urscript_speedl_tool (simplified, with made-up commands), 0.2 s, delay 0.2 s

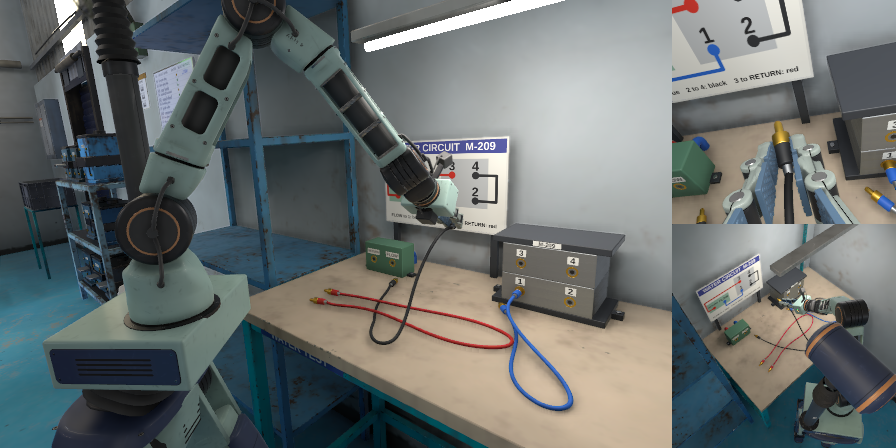R 260 208 880, 51 51 70, 81 0 -59, 15. Camera 426, -1 22 98, 100 6 0

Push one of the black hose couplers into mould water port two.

speedl(in_tool([-0.037, 0.225, -0.040, -0.17, -0.28, 0.07]), a=5)
rq_move(255)
